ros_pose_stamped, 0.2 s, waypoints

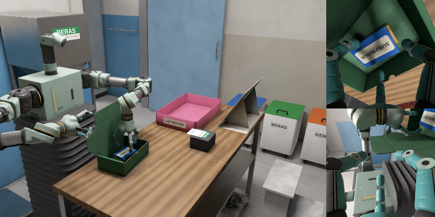R 397 -158 1138, -6 98 -19, -49 -19 -85, 60, tips 0 -38 146, 33 19 147, -33 18 146. L 464 46 931, -1 -3 -100, 16 99 -3, 87, tips 0 51 147, 44 -26 147, -45 -26 147. Base. Camera 1236 -998 1664, -44 81 -38, 88 48 1
right_pose: {position: {x: 0.3966, y: -0.1583, z: 1.1376}, orientation: {x: -0.751, y: 0.180, z: 0.184, w: 0.608}}
right_gripper: {position: 0.0599}
right_thumb: {thumb_x: 0.0000, thumb_y: -0.0380, thumb_z: 0.1462}
right_index: {index_x: 0.0332, index_y: 0.0190, index_z: 0.1467}
right_middle: {middle_x: -0.0327, middle_y: 0.0184, middle_z: 0.1462}
left_pose: {position: {x: 0.4640, y: 0.0457, z: 0.9312}, orientation: {x: -0.082, y: -0.997, z: 0.015, w: 0.004}}
left_gripper: {position: 0.0871}
left_thumb: {thumb_x: 0.0000, thumb_y: 0.0514, thumb_z: 0.1468}
left_index: {index_x: 0.0441, index_y: -0.0257, index_z: 0.1465}
left_middle: {middle_x: -0.0452, middle_y: -0.0261, middle_z: 0.1466}
base: {forward: 0.0000, left: 0.0000, turn_left: 0.000}

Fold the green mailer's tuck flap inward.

right_pose: {position: {x: 0.3967, y: -0.1581, z: 1.1374}, orientation: {x: -0.751, y: 0.180, z: 0.184, w: 0.608}}
right_gripper: {position: 0.0597}
right_index: {index_x: 0.0329, index_y: 0.0186, index_z: 0.1460}
right_middle: {middle_x: -0.0331, middle_y: 0.0185, middle_z: 0.1462}
left_pose: {position: {x: 0.4600, y: 0.0371, z: 0.9388}, orientation: {x: -0.154, y: -0.985, z: 0.067, w: 0.024}}
left_gripper: {position: 0.0824}
left_thumb: {thumb_x: 0.0000, thumb_y: 0.0488, thumb_z: 0.1463}
left_index: {index_x: 0.0405, index_y: -0.0232, index_z: 0.1465}
left_middle: {middle_x: -0.0416, middle_y: -0.0236, middle_z: 0.1466}
base: {forward: 0.0001, left: 0.0000, turn_left: 0.000}
